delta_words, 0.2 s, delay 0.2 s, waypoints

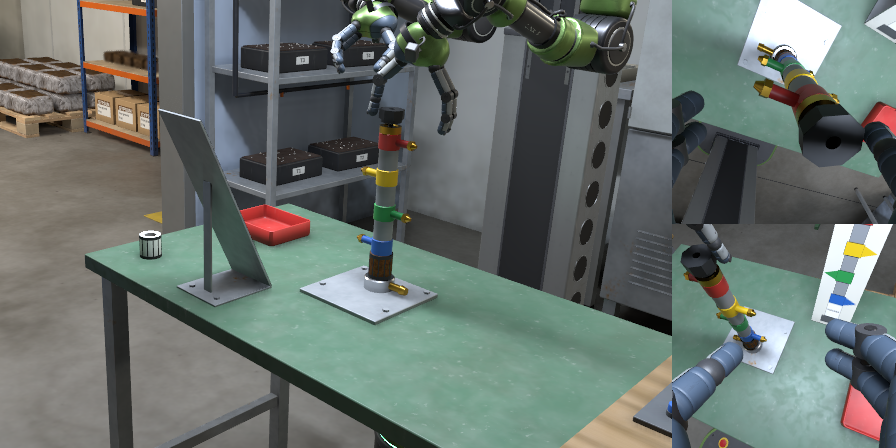R 54 179 1485, -24 64 -73, -95 0 32, 57, tips 0 -38 145, 12 37 146, -12 37 146. L 135 235 1280, -9 99 5, -91 -11 40, 111, tips 0 66 145, 12 -62 147, -12 -63 146. Base. Camera 563, 2 32 95, 100 -5 0

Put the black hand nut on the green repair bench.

R right 1 away 1 tipaway 0 open 1t500500500i500500500m500500500 L left 5 up 1 tipaway 0 close 1t500498500i500500500m500500501 B500500500
